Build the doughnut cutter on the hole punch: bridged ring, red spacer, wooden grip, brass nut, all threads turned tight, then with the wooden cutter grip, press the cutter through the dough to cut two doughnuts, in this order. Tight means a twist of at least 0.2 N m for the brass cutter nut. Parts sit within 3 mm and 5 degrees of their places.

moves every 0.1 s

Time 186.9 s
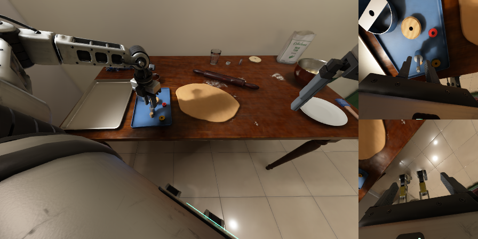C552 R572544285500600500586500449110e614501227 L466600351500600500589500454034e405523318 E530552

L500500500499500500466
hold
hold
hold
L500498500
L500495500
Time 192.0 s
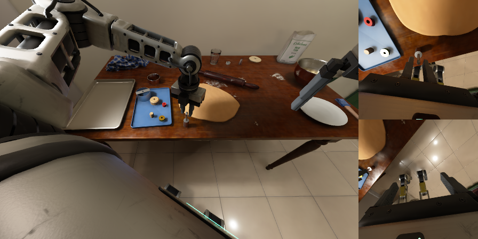C552 R572544285500600500586500449110e614501227 L507591332500600500587500451024e437516333 E530552

L489468510500497500540
L481475517500494500540
L472484523500492501540
L465493529500490501530e470499489
L462498533500489500500
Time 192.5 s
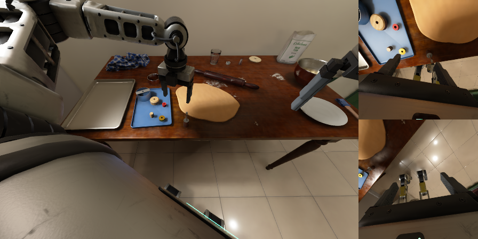C552 R572544285500600500586500449110e614501227 L497580340500600500592500460088e425513329 E530552

L460502535500489500500
L459504535500488500500
L460507534500488501500
L461509533500488501500
L461513533500487500500
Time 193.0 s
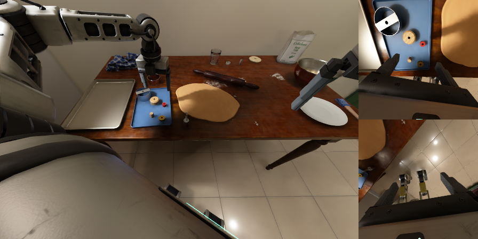C552 R572544285500600500586500449110e614501227 L473582361500600499599500483094e413518323 E530552

L462515533501487500500e492503495
L465517531501488501500e497502498
L469518527500490501500
L473522522500493500500
L479523518501496500500
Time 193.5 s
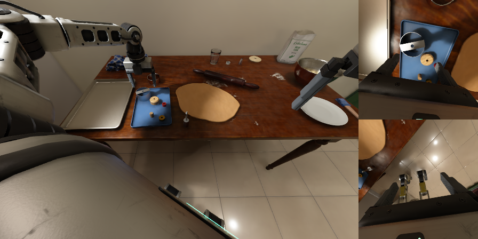C552 R572544285500600500586500449110e614500227 L455592377500600499600500503094e411521322 E530552

L486522512501498500500
L492519508
L495513505
L498508502
hold
